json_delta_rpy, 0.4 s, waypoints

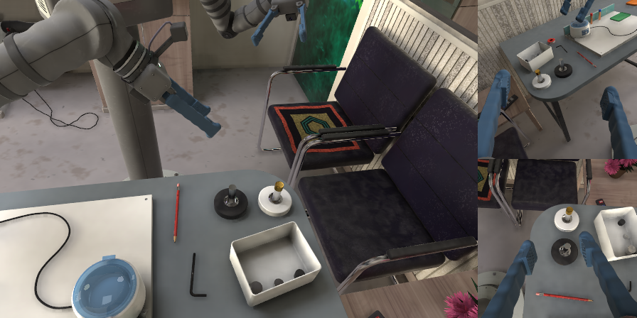R 511 -31 1005, 37 58 -73, 92 -36 18, 60. L 378 312 1042, 50 -79 -36, -86 -39 -34, 124. Camera 890 -308 1390, -48 49 -73, 65 76 8

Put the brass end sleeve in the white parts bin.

{"right": {"position": {"x": 88.8, "y": 72.7, "z": -125.5}, "rotation": {"roll": 11.2, "pitch": 4.8, "yaw": -6.2}}}
